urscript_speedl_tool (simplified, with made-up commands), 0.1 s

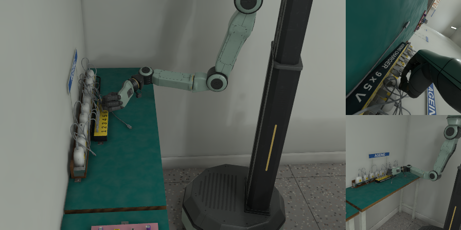R -294 1033 1601, -97 21 -15, 17 5 -98, 0, tips 21 47 130, 25 63 131, 8 54 76, -13 52 68. Base. Camera 1114, 2 56 83, 100 -4 0

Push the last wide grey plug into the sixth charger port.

speedl(in_tool([0.001, 0.003, -0.007, 0.00, 0.00, 0.00]), a=5)
rq_move(255)
set_thumb([0.004, 0.010, -0.005])
set_index([0.005, -0.010, -0.004])
set_middle([0.000, 0.000, 0.000])
set_ring([0.000, 0.000, 0.000])
set_base([0.000, 0.000, 0.00])
